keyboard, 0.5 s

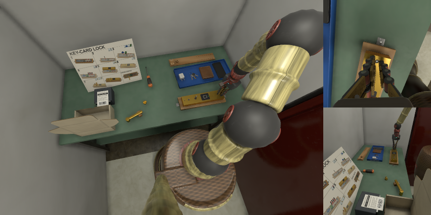R 420 865 472, 0 100 0, 47 0 -88, 7. Base. Camera 939, 0 92 39, 100 0 0

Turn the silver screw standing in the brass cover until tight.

> a1 w4 e31 x7
